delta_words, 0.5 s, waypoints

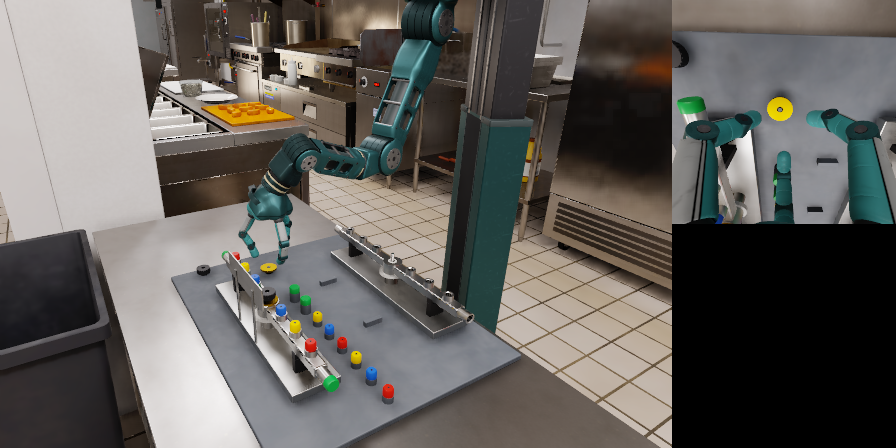R -143 499 960, 0 100 -1, 100 0 4, 61, tips 0 -39 152, 34 19 152, -34 19 152. Base. Camera 571, 0 41 91, 100 0 0

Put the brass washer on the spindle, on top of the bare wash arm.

R left 12 down 2 away 8 tipaway 0 close 1i500500500m500500500 B500500500
